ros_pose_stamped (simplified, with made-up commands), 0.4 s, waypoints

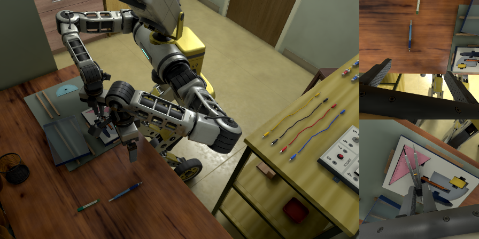R 342 44 738, 0 0 -100, -79 62 0, 14. L 325 345 905, 0 0 -100, 0 -100 0, 110. Base. Camera 444 792 1586, -36 -53 -77, -88 47 9
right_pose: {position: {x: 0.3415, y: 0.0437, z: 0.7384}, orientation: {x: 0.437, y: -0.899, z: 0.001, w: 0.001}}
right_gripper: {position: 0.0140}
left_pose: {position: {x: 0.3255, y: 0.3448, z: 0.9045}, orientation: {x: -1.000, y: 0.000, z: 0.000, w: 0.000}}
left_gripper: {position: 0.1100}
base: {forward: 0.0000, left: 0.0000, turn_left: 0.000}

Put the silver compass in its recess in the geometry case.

right_pose: {position: {x: 0.3449, y: 0.0955, z: 0.7374}, orientation: {x: 0.664, y: -0.748, z: 0.000, w: 0.000}}
right_gripper: {position: 0.0089}
left_pose: {position: {x: 0.3254, y: 0.3448, z: 0.9045}, orientation: {x: -1.000, y: 0.000, z: 0.000, w: 0.000}}
